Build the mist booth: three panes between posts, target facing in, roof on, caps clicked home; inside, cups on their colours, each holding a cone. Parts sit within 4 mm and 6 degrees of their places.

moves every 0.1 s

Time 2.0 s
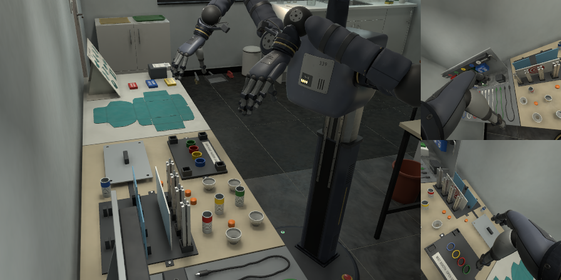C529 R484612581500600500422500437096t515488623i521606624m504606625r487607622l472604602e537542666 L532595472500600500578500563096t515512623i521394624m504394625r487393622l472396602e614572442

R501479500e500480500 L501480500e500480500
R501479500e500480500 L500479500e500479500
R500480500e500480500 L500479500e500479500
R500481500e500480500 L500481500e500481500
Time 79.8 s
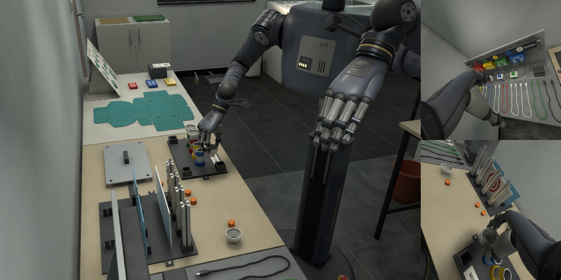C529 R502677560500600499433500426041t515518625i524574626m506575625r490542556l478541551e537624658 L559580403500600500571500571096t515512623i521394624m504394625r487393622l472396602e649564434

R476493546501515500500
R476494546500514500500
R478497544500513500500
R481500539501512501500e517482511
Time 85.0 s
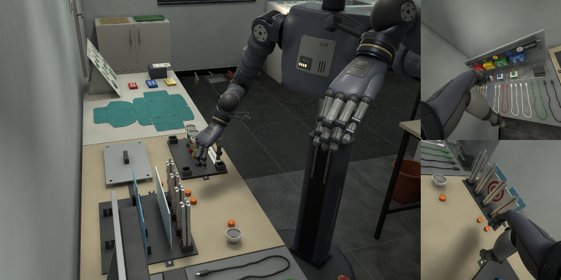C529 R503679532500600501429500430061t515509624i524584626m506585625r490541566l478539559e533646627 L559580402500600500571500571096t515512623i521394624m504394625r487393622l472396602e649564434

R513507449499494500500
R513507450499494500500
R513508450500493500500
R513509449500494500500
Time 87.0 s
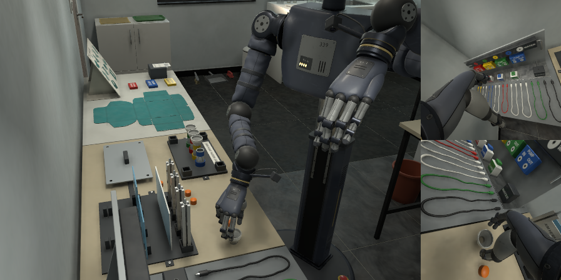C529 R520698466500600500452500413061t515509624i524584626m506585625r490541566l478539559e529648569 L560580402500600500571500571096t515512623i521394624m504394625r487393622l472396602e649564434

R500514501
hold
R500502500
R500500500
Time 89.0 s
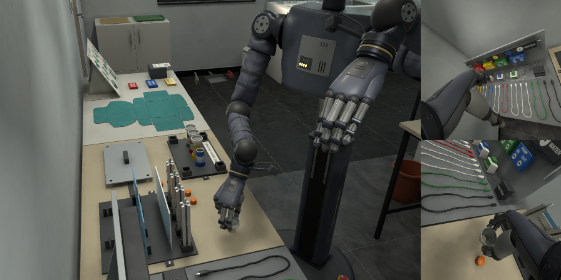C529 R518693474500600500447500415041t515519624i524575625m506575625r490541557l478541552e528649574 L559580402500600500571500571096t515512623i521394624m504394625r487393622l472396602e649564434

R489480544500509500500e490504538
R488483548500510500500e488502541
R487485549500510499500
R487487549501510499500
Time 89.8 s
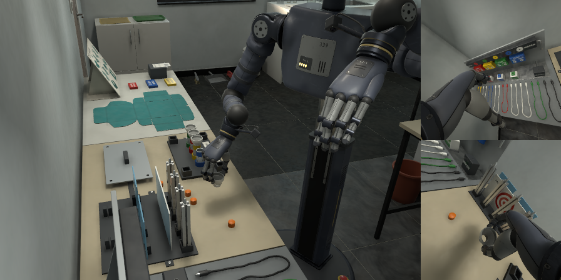C529 R507681517500600499424500435041t515519624i524575625m506575625r490542556l478542551e525649611 L560580402500600500571500571096t515512623i521394624m504394625r487393622l472396602e649564434

R487491550501511500500e499487542
R487492550501511500500e501484543
R488493550501511500500e502481544
R488493550501511500500e502478544
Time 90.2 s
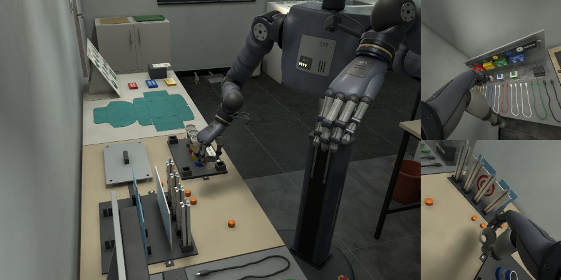C529 R501677539500600500414500449041t515519624i524575625m506575625r490542556l478542551e525642630 L559580402500600500571500571096t515512623i521394624m504394625r487393622l472396602e649564434

R488493551500510500500
R487494551500510500500
R487495551501511500500
R488497548501511500500
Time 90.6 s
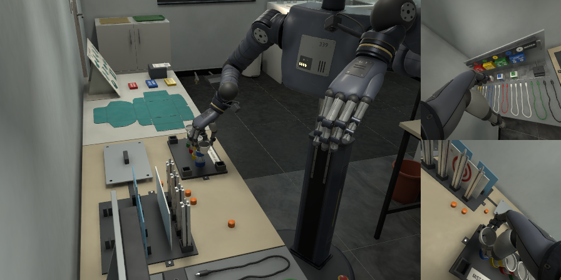C529 R495675561500600500407500463041t515519624i524575625m506575625r490542556l478542551e527628650 L559580403500600500571500571096t515512623i521394624m504394625r487393622l472396602e649564434

R489499545500510501500
R491504535500507501500e508472525
R495511521501504500500
R498513509
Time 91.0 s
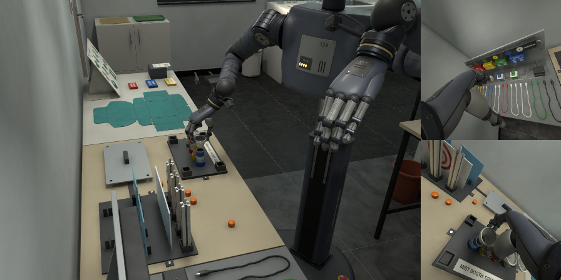C529 R492677574500600500404500472041t515519624i524575625m506575625r490542556l478542551e530617660 L560580403500600500571500571096t515512623i521394624m504394625r487393622l472396602e649565434

hold
R500502500
hold
hold
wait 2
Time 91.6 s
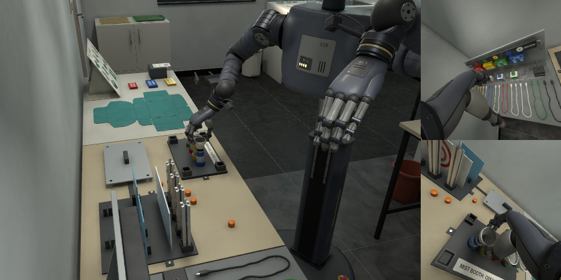C529 R492679574500600500404500472041t515519624i524575625m506575625r490542556l478542551e531617660 L559580403500600500571500571096t515512623i521394624m504394625r487393622l472396602e649564434

R500505500
R500510500
R501511500
R501510500
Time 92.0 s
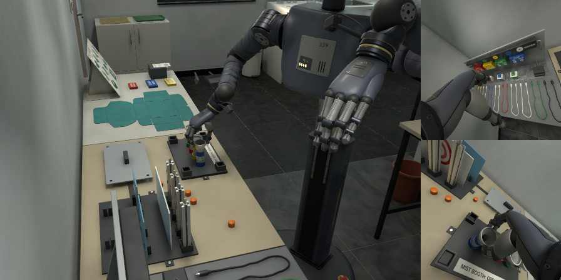C529 R492682574500600500404500472041t515519624i524575625m506575625r490542556l478542551e533619660 L559580402500600500571500571096t515512623i521394624m504394625r487393622l472396602e649564434

R500507500
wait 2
Rt501508499i499496500m500496500r500501500
Rt500503500i500499500m500499500
Rt500499500i500501500m500501500r500499500
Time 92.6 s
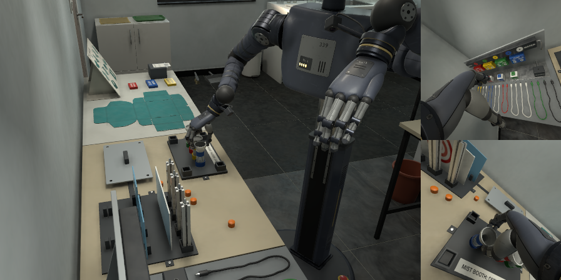C529 R492683574500600500404500472043t515518624i524576625m506575625r490543556l478542551e533620659 L559580402500600500571500571096t515512623i521394624m504394625r487393622l472396602e649564434

Rt500498500i500502500m500502500r500499500
Rt500497500i500503500m500503500
Rt500496500i500504500m500504500
Ri500503500
Rr500499504l500499501
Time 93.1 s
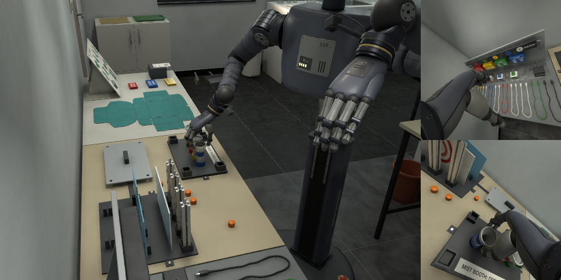C529 R492684574500600500404500472051t515514624i524580625m506580625r490542556l478542551e533620659 L559580402500600500571500571096t515512623i521394624m504394625r487393622l472396602e649564434

Rl501498505
Rr500499507l500498504
Rl501499506
Rr500500504
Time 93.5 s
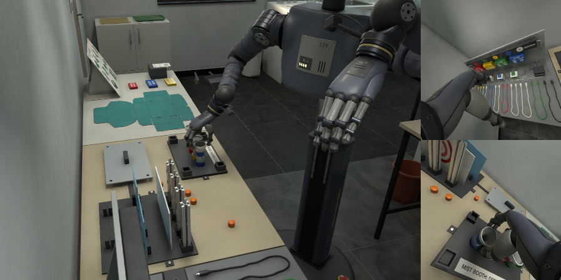C529 R492684574500600500404500472052t515513624i524581625m506580625r491540563l478540556e533620659 L559580402500600500571500571096t515512623i521394624m504394625r487393622l472396602e649564434

Rl501500504
R500498500t500497500i500503500m500503500r500500502l500500502
R500493500
R499486499t500505500i500495500m500495500
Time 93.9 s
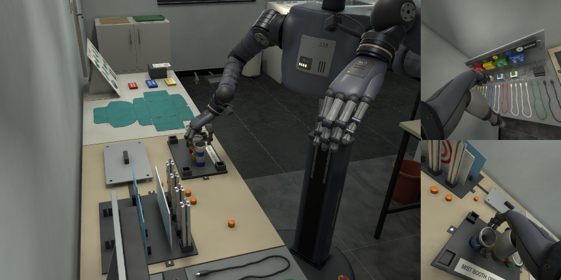C529 R492682574500600500404500472056t515511624i524583625m506582625r491540565l479539559e533619660 L559580402500600500571500571096t515512623i521394624m504394625r487393622l472396602e649564434

R497479493t500505500i500491500m500494500e488497498
R494475484t500505500i500495500e482504490
R489475473t500504500i500495500m500495500e478516478
R485476464t500504500e475526466
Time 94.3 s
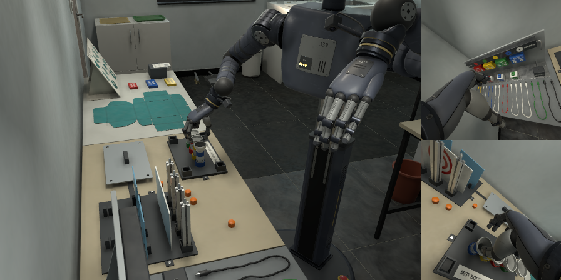C529 R490672568500600500404500472044t515517624i524576625m506576625r491540565l479539559e526622655 L560580403500600500571500571096t515512623i521394624m504394625r487393622l472396602e649564434

R483478458t500504500m500496500e474530457
R483480457t500502500i499498500e475529452
R483482456t500506499i499496499m500496499r499500499l500500499e477525449
R483483456t500502500i500499500m500499500r499500501l500499500e478520448
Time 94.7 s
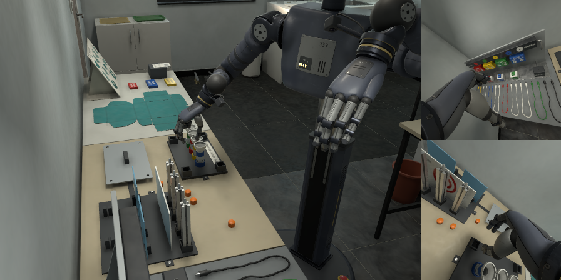C529 R482664549500600501404500472036t515521624i523572625m506572625r490540565l479539559e515634634 L559580402500600500571500571096t515512623i521394624m504394625r487393622l472396602e649564434

R483484456i500501500m500501500r500500501e480515447
R482486456t500498500l500500501e482511448
R482488455t500499500e484506449
R482491455e486503450
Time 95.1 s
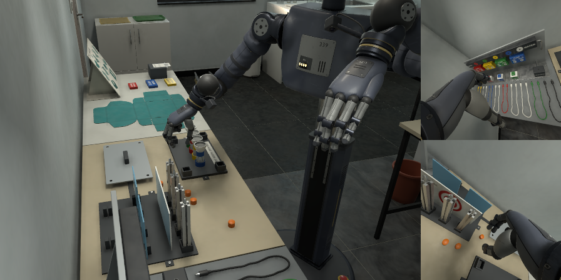C529 R475658529500600501404500472036t515521624i523572625m506572625r490540566l478539560e507639611 L559580402500600500571500571096t515512623i521394624m504394625r487393622l472396602e649564434

R483495457e489500455
R486500462e493499463
R490507475
R495512487
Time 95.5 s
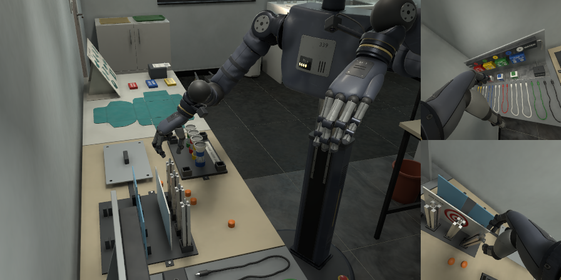C529 R469658513500600501404500472036t515521624i523573625m506572625r490540566l478539560e504639595 L559580402500600500571500571096t515512623i521394624m504394625r487393622l472396602e649564434

R498509496499501500500
R500504500
R500501501
hold
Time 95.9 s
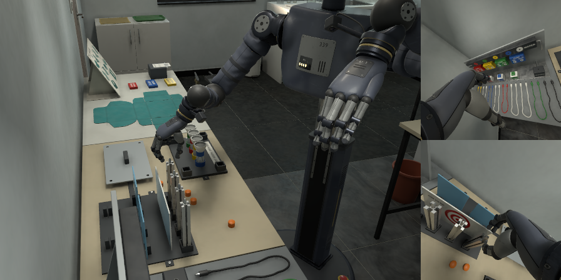C529 R468660512500600500404500473036t515521624i523573625m506572625r490540566l478539560e505639594 L559580403500600500571500571096t515512623i521394624m504394625r487393622l472396602e649564434

hold
R500505500
R501511501
R501517501
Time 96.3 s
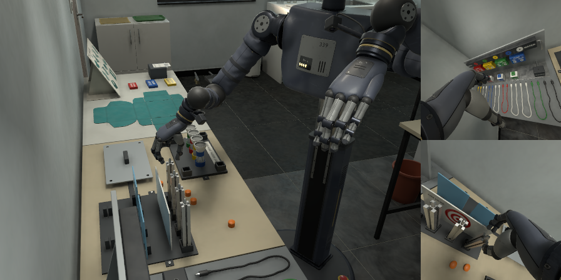C529 R468663512500600500404500473036t515521624i523573625m506572625r490540566l478539560e506640595 L559580402500600500571500571096t515512623i521394624m504394625r487393622l472396602e649564434

R500519501
R500517500
R500513500
R500507500
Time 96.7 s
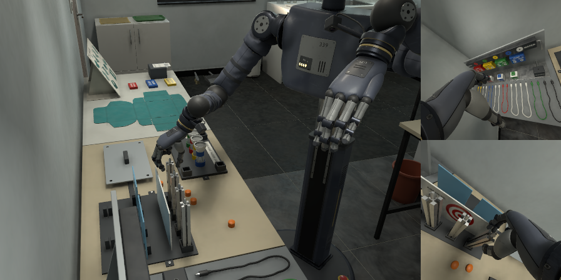C529 R468670512500600500404500473036t515521624i523573625m506572625r490540566l478539560e508641596 L559580402500600500571500571096t515512623i521394624m504394625r487393622l472396602e649564434

hold
hold
Rt500504500i500496500m500496500
Rt500512500i500488500m500488500
Rm500488500
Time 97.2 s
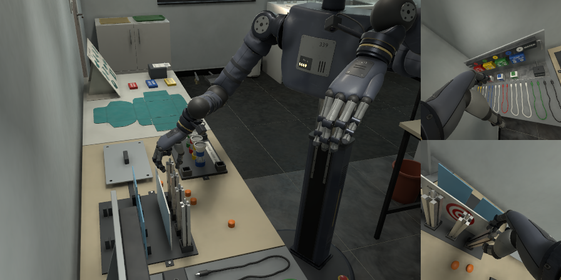C529 R468670512500600500404500473028t515525624i524568625m506568625r490540566l478539560e508642596 L559580402500600500571500571096t515512623i521394624m504394625r487393622l472396602e649564434

Rt500502500i500499500m500499500
Rt501511496i499497498m500497497r500500498l501500498
R500501500t502522492i499492496m500492495r500500497l501500497
Rt503526490i498487496m499487495
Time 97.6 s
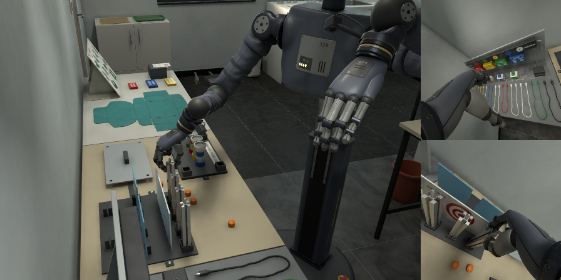C529 R468670512500600500404500473019t515531624i523565625m506565625r490540565l479539558e508642596 L559580402500600500571500571096t515512623i521394624m504394625r487393622l472396602e649564434

Rm499487495r500500497l501500497
Ri498487496r500500497
Rl500500498
Rr500500497l500500498
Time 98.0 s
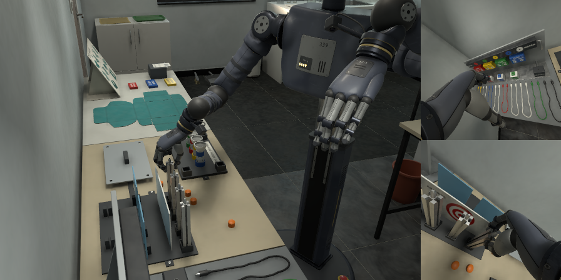C529 R468670512500600500404500473018t515531623i523564625m506564625r491540561l479539555e508642596 L559580402500600500571500571096t515512623i521394624m504394625r487393622l472396602e649564434

R500499501
R500492501t502524491r500500497l500501498
R500483500
R501476502500499501500
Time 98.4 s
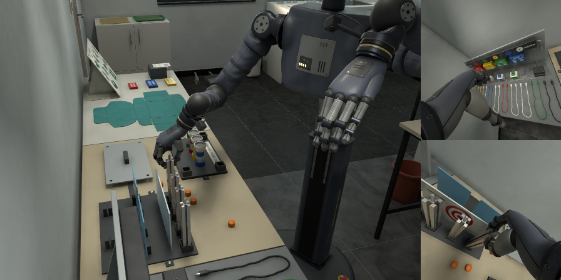C529 R468666512500600500404500473018t515531624i523564625m506564625r491540558l479540553e507641596 L559580402500600500571500571096t515512623i521394624m504394625r487393622l472396602e649564434

R502473507500497501500r499501498l500501498
R505473520500492500500e490491522
R507476534500488499500e490487541
R509478544500484499500r500502499l500501499
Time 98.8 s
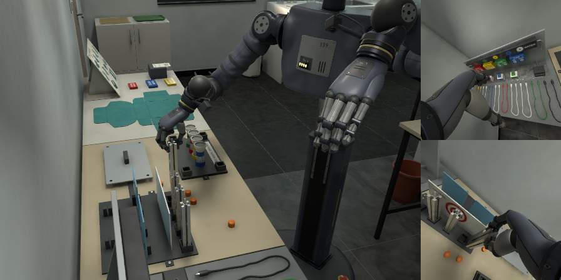C529 R471655523500600500409500460018t515531624i523564625m506564625r490541556l478541551e504637605 L559580402500600500571500571096t515512623i521394624m504394625r487393622l472396602e649564434

R510479548500482500500
R511480549500482500500
R511482548500482500500
R511484545500483500500
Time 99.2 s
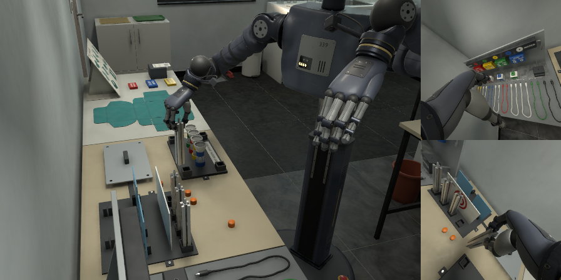C529 R475647544499600499423499436018t515531624i523564625m506564625r490543556l478542551e504625633 L559580403500600500571500571096t515512623i521394624m504394625r487393622l472396602e649564434

R510485542500483499500e517464555
R510486541501483499500e530482543
R510487542501484500500e540494535
R509488545500484500500e546499530
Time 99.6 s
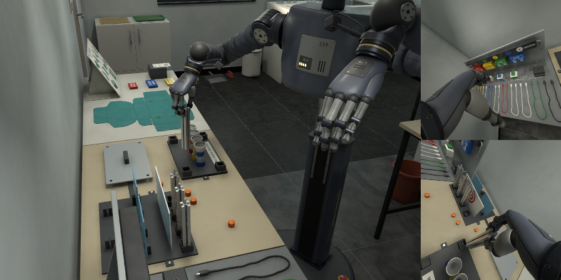C529 R479641562500600500442500419018t515531624i523564625m506564625r490543556l478542551e516616653 L559580403500600500571500571096t515512623i521394624m504394625r487393622l472396602e649564434

R509489548500483500500
R510490549501482500500
R510491549501482500500
R510493549500482499500
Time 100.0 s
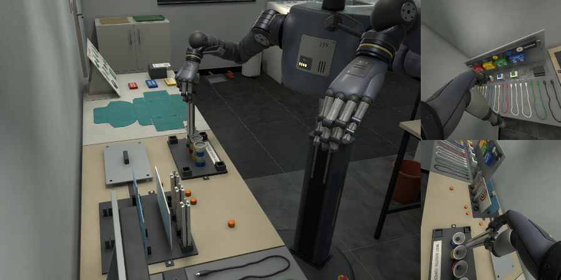C529 R484636583499600499466499406018t515531624i523564625m506564625r490543556l478542551e536616663 L559580403500600500571500571096t515512623i521394624m504394625r487393622l472396602e649564434

R510495549500482499500
R510498549501482499500
R510501549501482499500
R510504549501482499500
